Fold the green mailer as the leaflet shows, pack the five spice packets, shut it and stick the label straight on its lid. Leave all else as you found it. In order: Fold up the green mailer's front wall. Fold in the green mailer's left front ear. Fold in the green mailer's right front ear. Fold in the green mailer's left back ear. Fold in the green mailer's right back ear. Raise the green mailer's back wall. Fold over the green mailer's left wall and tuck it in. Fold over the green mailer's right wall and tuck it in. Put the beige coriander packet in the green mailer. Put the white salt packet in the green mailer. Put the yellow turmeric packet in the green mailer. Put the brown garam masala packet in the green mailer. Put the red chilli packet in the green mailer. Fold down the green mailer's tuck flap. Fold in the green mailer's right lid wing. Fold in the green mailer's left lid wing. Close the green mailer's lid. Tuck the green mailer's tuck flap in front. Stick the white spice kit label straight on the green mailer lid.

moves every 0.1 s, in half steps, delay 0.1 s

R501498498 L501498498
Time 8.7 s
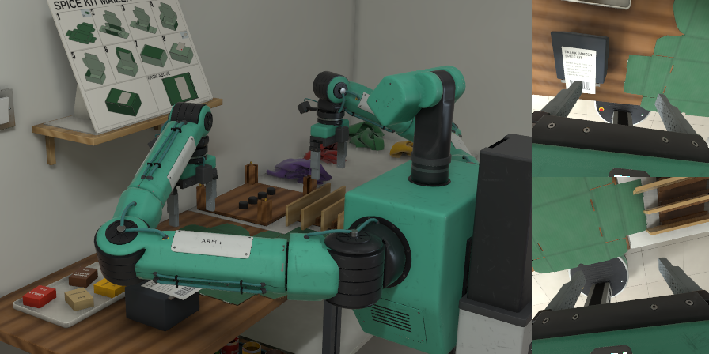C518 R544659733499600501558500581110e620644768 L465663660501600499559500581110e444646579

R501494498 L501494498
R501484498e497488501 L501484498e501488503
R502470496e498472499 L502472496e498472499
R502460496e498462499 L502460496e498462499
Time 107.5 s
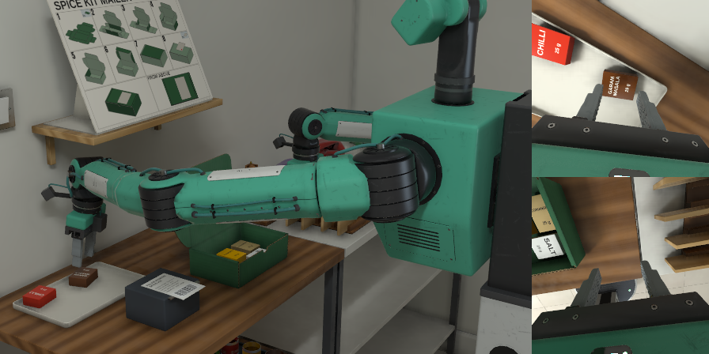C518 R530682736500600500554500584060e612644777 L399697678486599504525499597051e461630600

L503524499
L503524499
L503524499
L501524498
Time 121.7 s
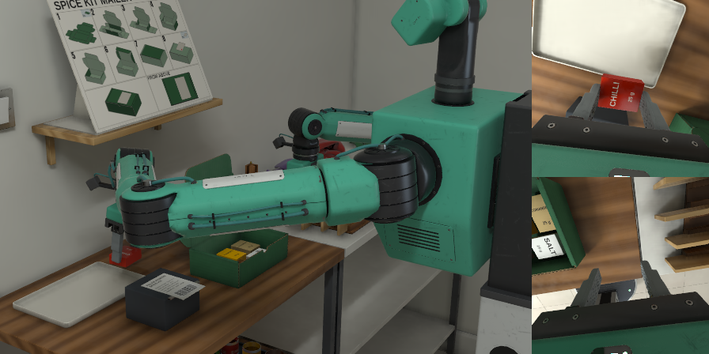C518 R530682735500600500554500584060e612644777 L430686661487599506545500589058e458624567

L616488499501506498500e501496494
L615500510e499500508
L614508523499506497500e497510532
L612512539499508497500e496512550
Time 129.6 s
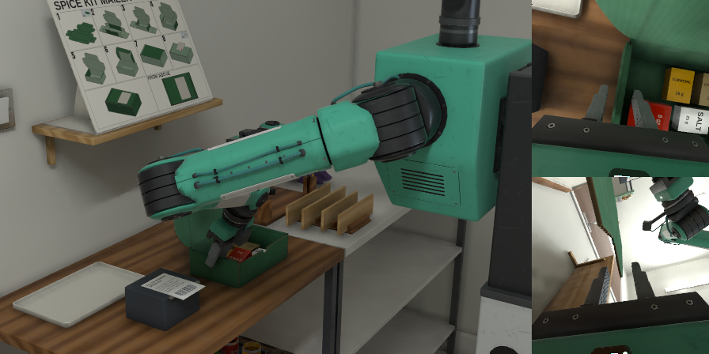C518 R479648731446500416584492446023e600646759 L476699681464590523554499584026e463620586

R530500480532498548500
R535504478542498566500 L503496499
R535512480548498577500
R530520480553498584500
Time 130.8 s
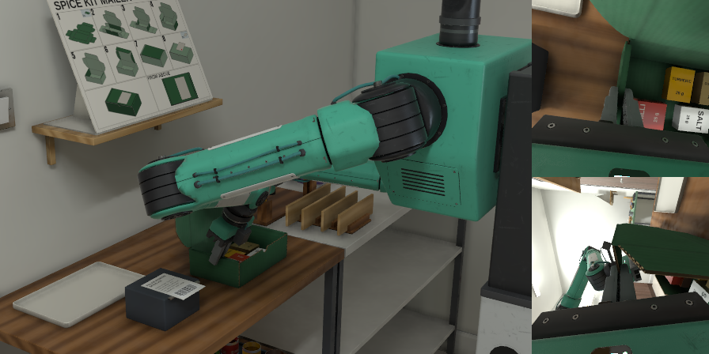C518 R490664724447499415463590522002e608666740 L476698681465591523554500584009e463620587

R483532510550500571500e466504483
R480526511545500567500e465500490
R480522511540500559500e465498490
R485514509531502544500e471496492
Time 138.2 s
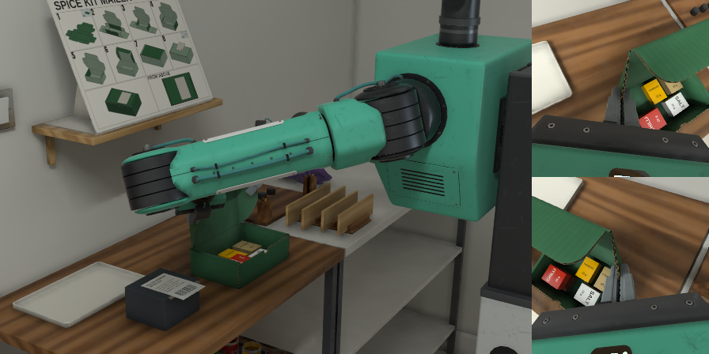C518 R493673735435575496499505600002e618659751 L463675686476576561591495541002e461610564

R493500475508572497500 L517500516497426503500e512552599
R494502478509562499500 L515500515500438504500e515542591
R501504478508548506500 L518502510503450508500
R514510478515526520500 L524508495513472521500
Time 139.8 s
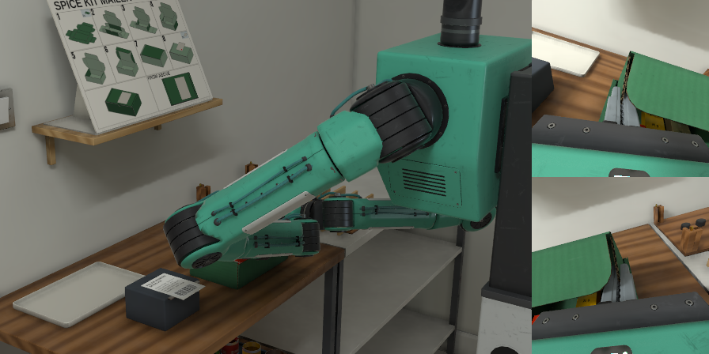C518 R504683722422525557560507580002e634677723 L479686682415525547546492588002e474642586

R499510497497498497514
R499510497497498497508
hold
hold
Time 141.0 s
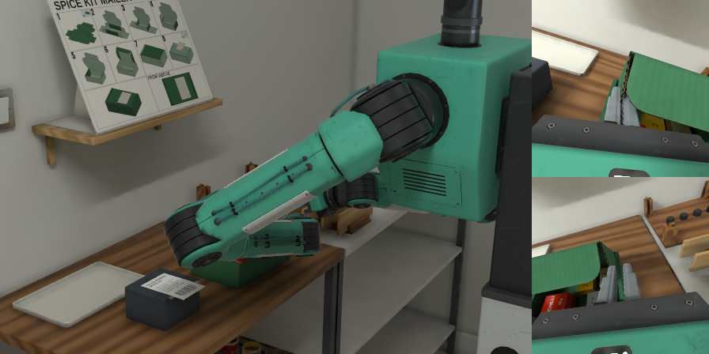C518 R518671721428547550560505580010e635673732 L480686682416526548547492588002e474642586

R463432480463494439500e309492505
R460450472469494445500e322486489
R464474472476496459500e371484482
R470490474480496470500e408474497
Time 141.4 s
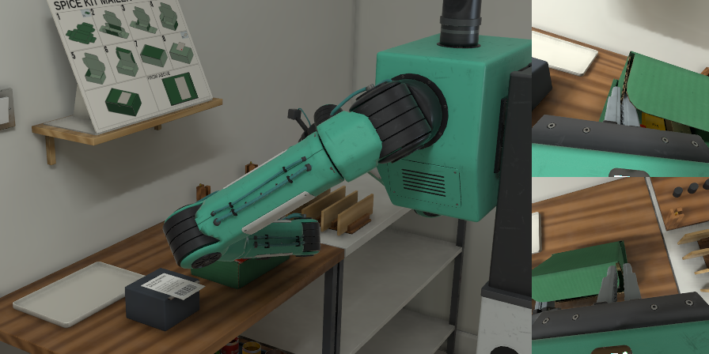C518 R511659717453582531557502582010e601671731 L480686683416526548547492588002e474642586

R472494475483496473500e424432561
R467496475482498471500e423398593
R454498470473498456500e403384574
R444502459466496446500e389388540
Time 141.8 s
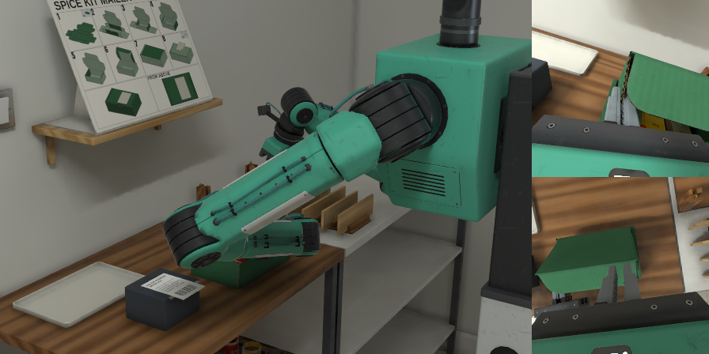C518 R504659712469593520556500583010e588658742 L480686683416526548547492588002e474642586

R448520458474498459500e418420515
R462540466483498478500e453454504
R485538480491500490500e482478506
R501528492e501490509
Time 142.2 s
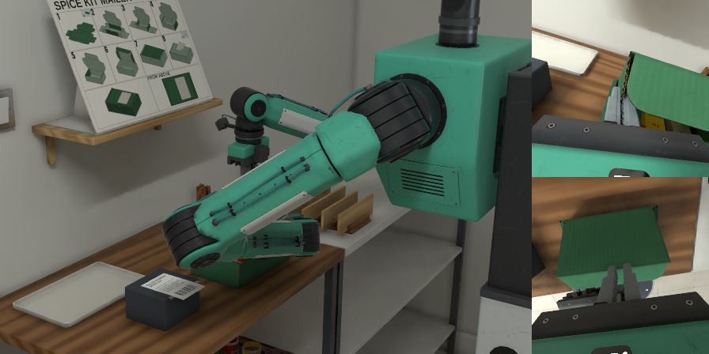C518 R493665704500600501553499585010e570639747 L480686682416526548548492588002e474642586

R514524493497500501500e511490515 L501508498500498500500
R519522491e514488519 L502512496501500503500
R515518491e508494512 L500510496
L498502499498498499500
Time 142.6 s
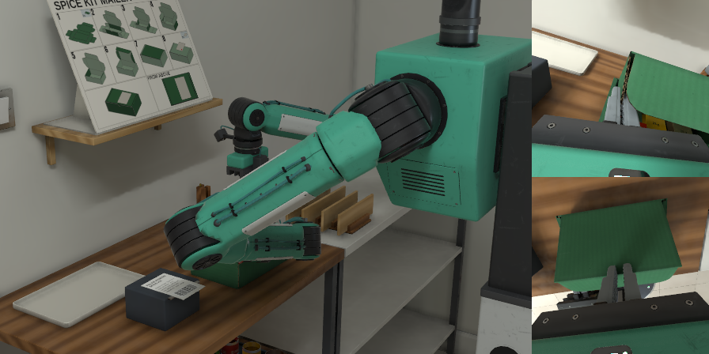C518 R495669702500600500554500584011e572637750 L480688682416523549548492587002e475643586

hold
R504506500
L496498498498498499515
L496498498498498499514
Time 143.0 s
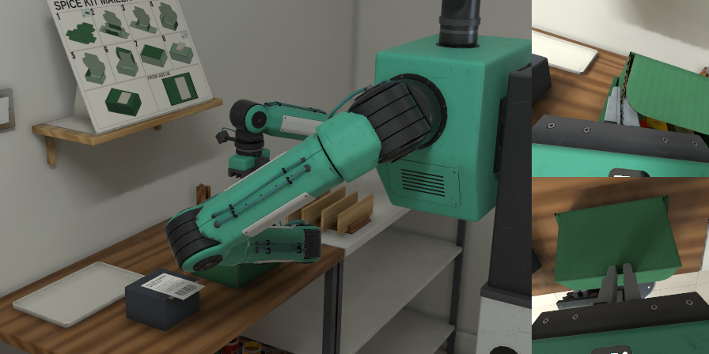C518 R495669702500600500554500584011e572637750 L480688682416523549548491587002e475643586

hold
hold
L508496497
L541494476e505506498
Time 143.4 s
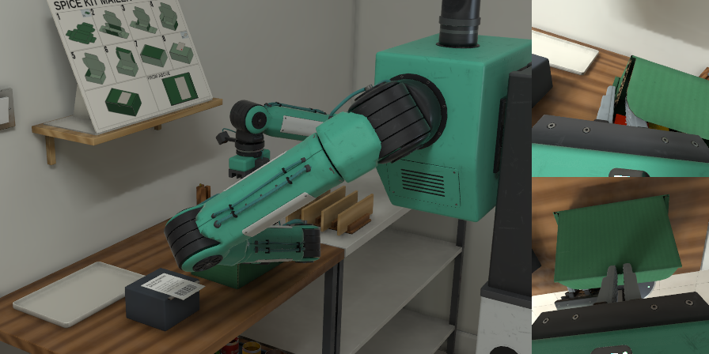C518 R495670701500600500553500585010e572637750 L480688682415523548547492588016e475643586

L577492452e512516492
L595488441e525534482
L594484449498500499500e545560465
L579486503493504495500e562572483
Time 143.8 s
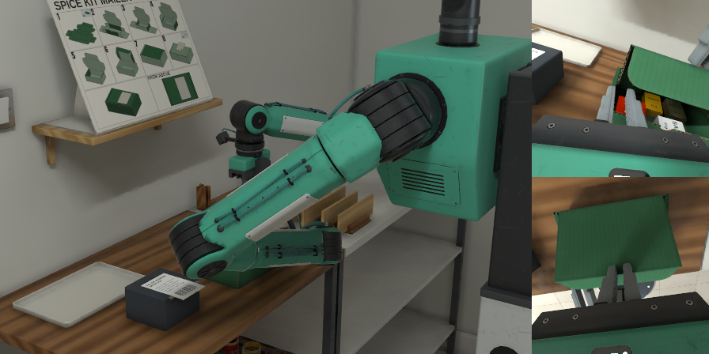C518 R496670702500600500553500585010e572637750 L493686673416524548547492588016e478647584

L564490560486508492500e557560529
R504506500 L556490587482508490500e542534570
R507508499e501492507 L554492586482508490500e530516582
R508510497e502484512 L534494552489506495500
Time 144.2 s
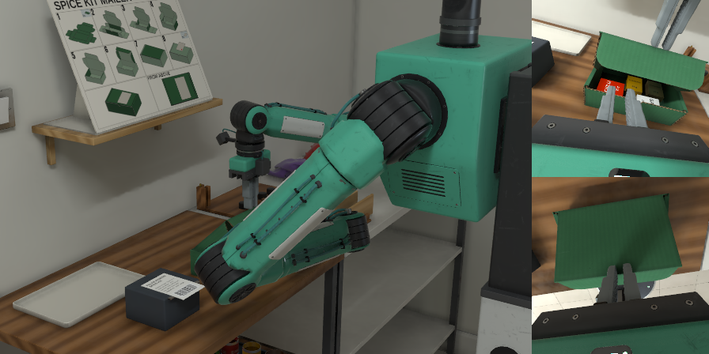C518 R496670701500600500553500585010e572637750 L509684682419533549551497586016e490659588

R506510496e501488509 L512496514
R508512492
R508514492 L496502498
R509514493 L477514512
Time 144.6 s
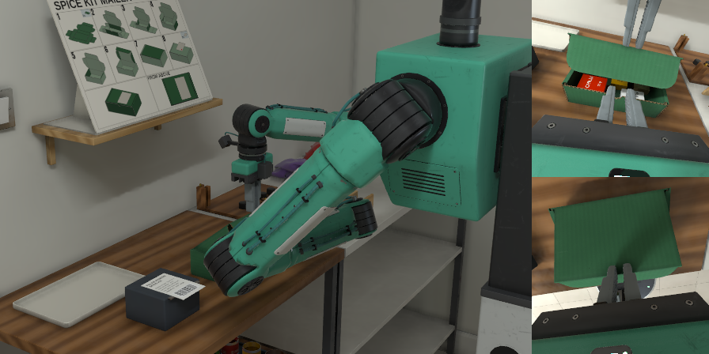C518 R497672701501600500553500584010e573635752 L513683689421537549553500585016e492660595

R509514495 L459524526
R509514495 L459526526
R506512496 L471524518e491492501
R509514495 L477518512e492492503
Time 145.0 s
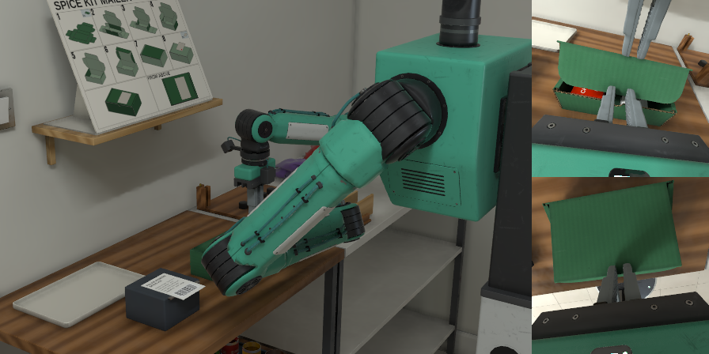C518 R499675700500600500554500584010e574637752 L506688693421537549553500585016e491659595

R509518495 L483514510
R509520493 L489510504
R511522494 L497504501
R509522493 L503500497
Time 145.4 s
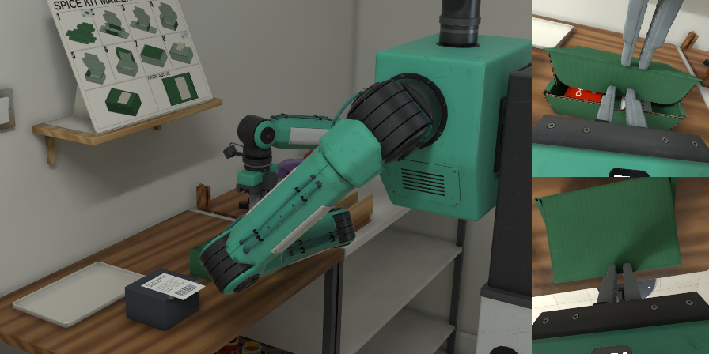C518 R500678699500600500554500584010e575638752 L502692696422537549553500585016e490659595

R509520495 L509496495
R509520495 L522490485
R509520495 L536484476
R507524494 L554480466e510510498
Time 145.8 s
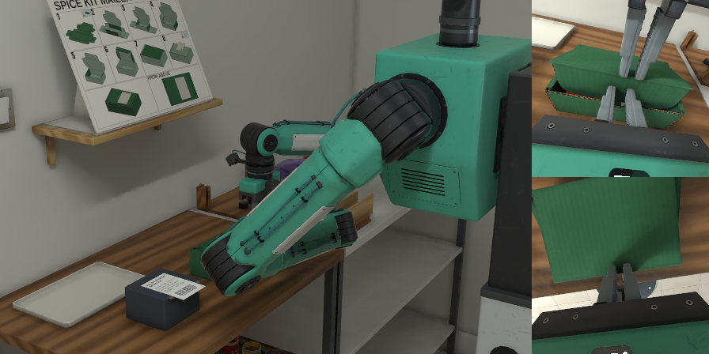C518 R502683698500600500554500584010e577641751 L505691694422537549553500585016e492660594

R507530494 L559476464e511510500
R506532496 L538484477e507506499
R505532498 L513494490
R503528499
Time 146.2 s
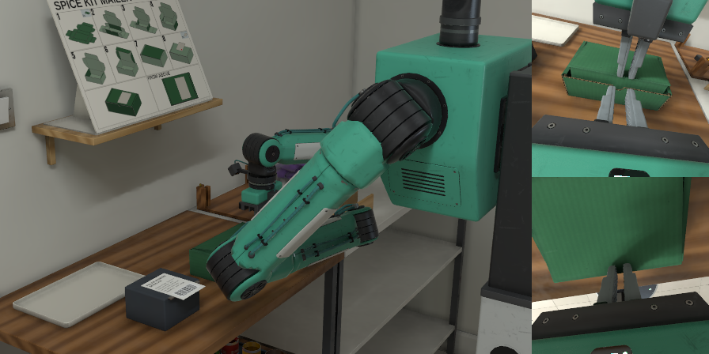C518 R503690697500600500554500584010e579644750 L514687688422537550553500585016e493662594

R502522501
R500516500
R500510500502500501500
R501508498
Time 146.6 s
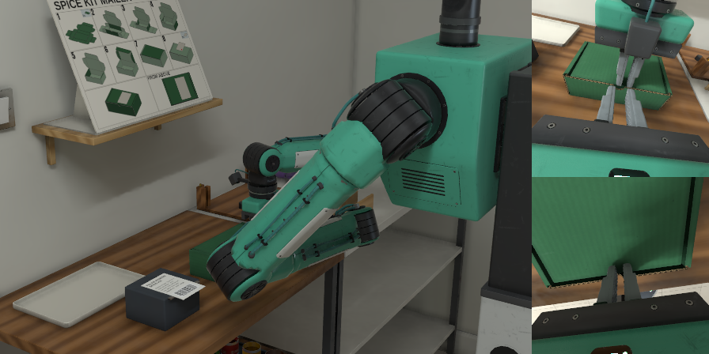C518 R503694697500600500553500585010e580645750 L514687688421537549553500585016e494662594

hold
hold
hold
R501474498498500499516 L473502456483510519540
R505446504 L445506411466518538540e435452433
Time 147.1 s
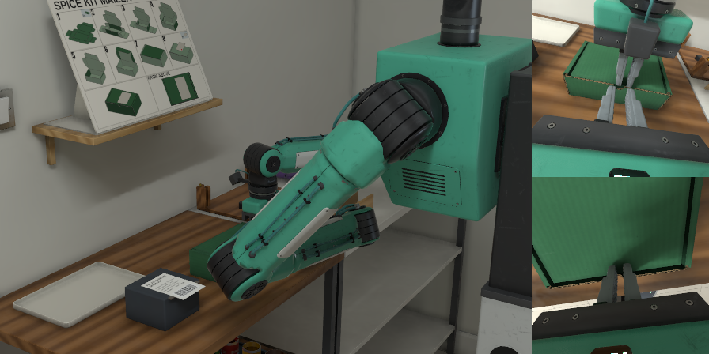C518 R503694697500600500553500585010e579644750 L514687687421537550554502584018e491660591

R523448532e518474534 L432506390461520546540e427436421
R548472562e552474551 L433506393459520545526e443442404
R559484580 L432502405449522543500e454442400
R560486582 L429498413436522542500e452426414
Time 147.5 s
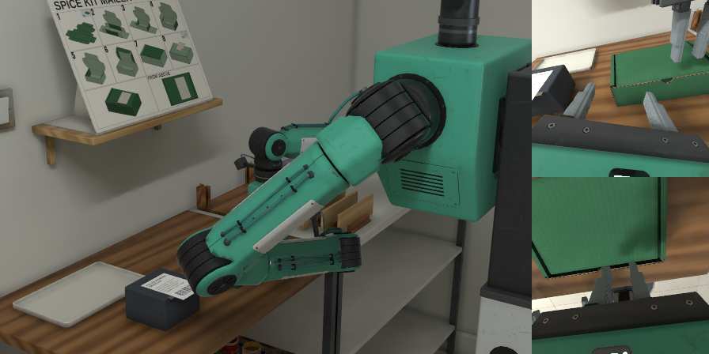C518 R509685707500600500553500585026e589639760 L499689664419526553559546567076e478647571

R559488580 L427496416433520541500e449412430
R558490579 L427496416433520539500e466418422
R558488579 L435490413433520539500e484428406
R555486574 L444478407434520537500e500432393
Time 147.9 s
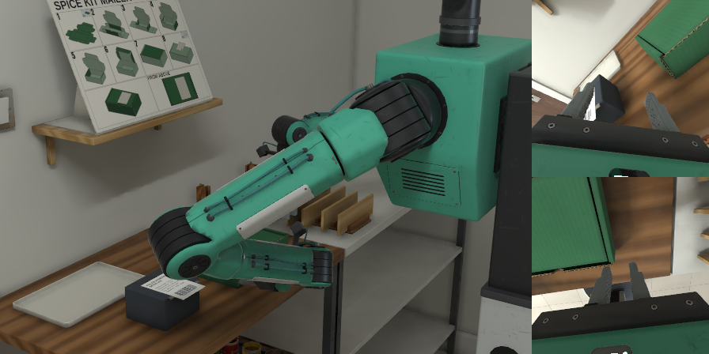C518 R521683723500600500553500585026e603635767 L484689648420528554548583529076e471633558

R535492545 L462464405447516532500e511434387
L477458412462512523500e527442387
L488470442479506513500e523464425
hold
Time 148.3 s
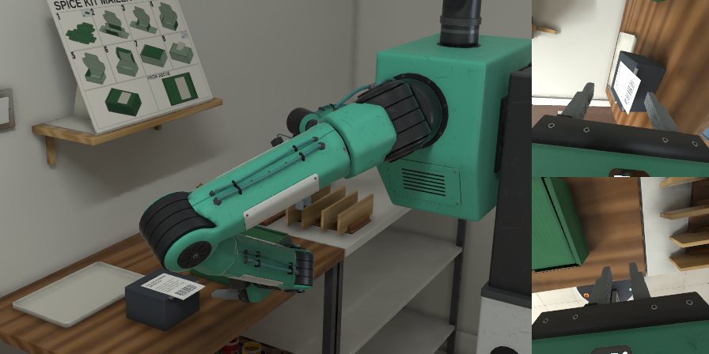C518 R528682733500600500553500585026e614631771 L475682628420531552528595486076e473618533

hold
hold
hold
hold
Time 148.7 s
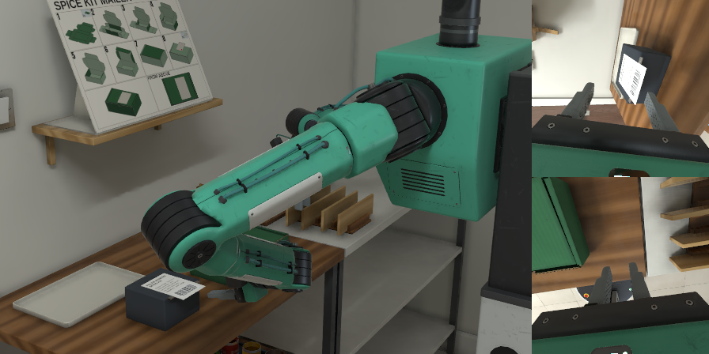C518 R528682733500600500553500585026e613631771 L474681626420531552526595484076e474617530

R503496497
hold
R503498499 L503498499
hold
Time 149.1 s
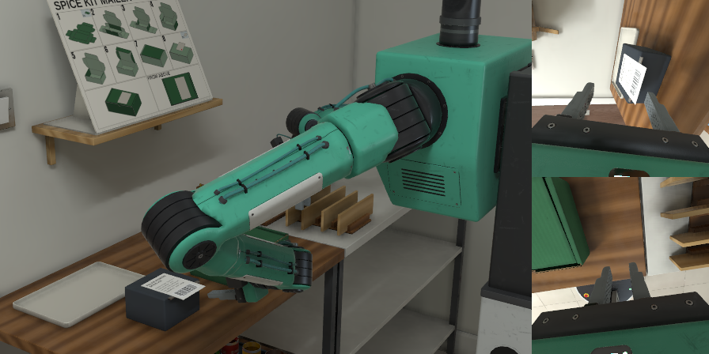C518 R528681733500600500553500585026e613631771 L475681625420531552526595484076e474617530

hold
L501500498
L498512499502500505460
L496530498507500514460
L494544499514500519460
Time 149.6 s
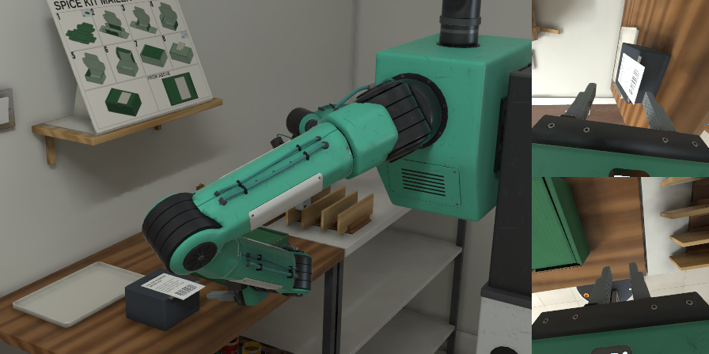C518 R528681733500600500553500585026e613631771 L474683625419527552523596485059e474618531

L492548499515500522500
L488540503510500517500
L479520513505500509500e495516526
L473506517503498503500e491502522
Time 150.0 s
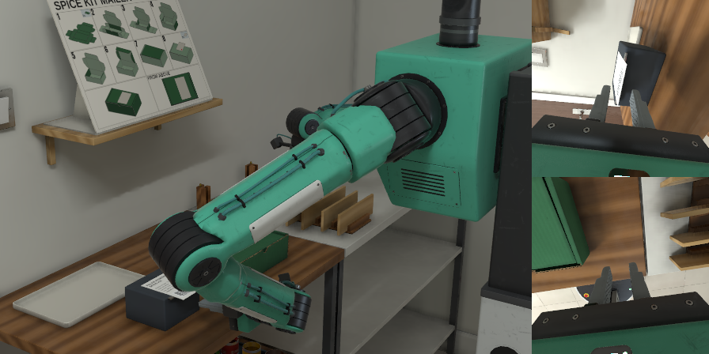C518 R528681733500600500553500585026e613631771 L471692626417512554510599494030e476628536

L476500516
L485498509500500500500
L497498503
L500498500
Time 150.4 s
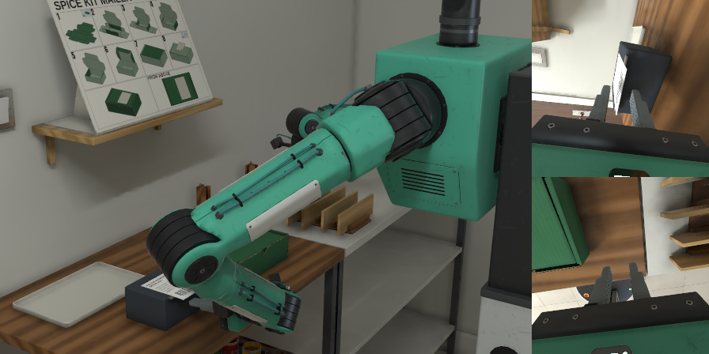C518 R528681733500600500553500585026e613631771 L466693629416510554509599495030e474628539

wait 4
L502498501
hold
hold
hold
L502498501500500500470
hold
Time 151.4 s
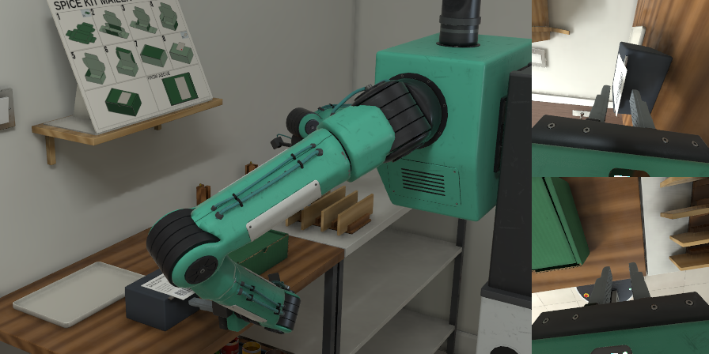C518 R528681733500600500553500585026e613631771 L466693629416510554509599495030e474628539

hold
hold
hold
hold
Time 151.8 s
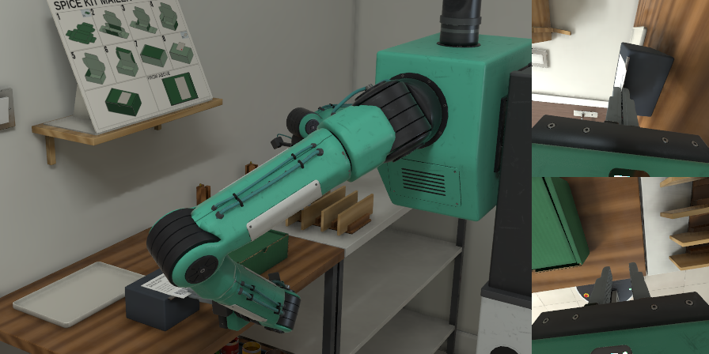C518 R528681733500600500553500585026e613631771 L466692629416510554508600495000e474628539

L503498497
L506486496
L507480494
hold
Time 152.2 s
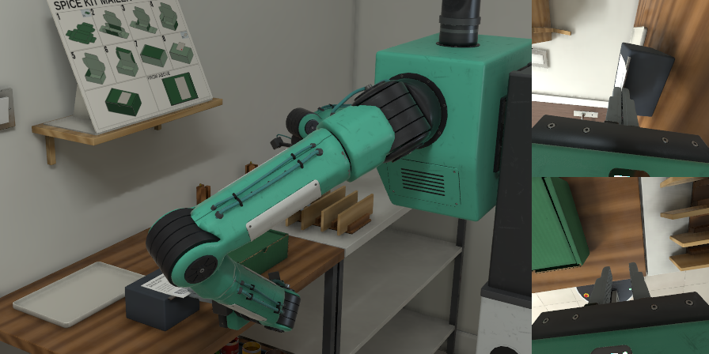C518 R528682733500600500553500585026e613631771 L466691629416510554508599495000e474627539

hold
hold
hold
hold
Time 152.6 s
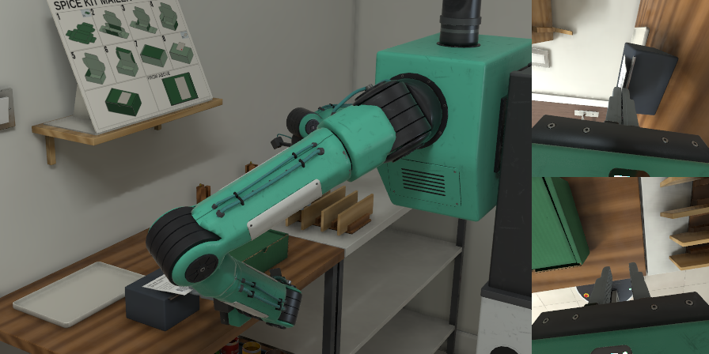C518 R528681733500600500553500585026e613631771 L467690629416511554509599495000e474626538

L506470496
L506446501e495474487
L489454537e484484517
L474474576e475502553
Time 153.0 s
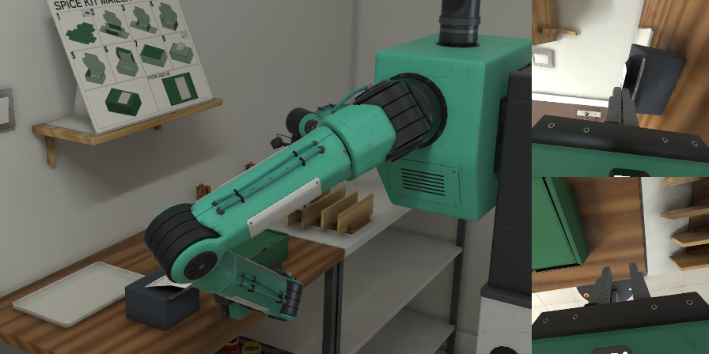C518 R528681733500600500553500585026e613631771 L468684629416511554509599495000e474624536

L499488593e480526578
L535494596e487542590
L556498593e495550598
L561498591e503552599
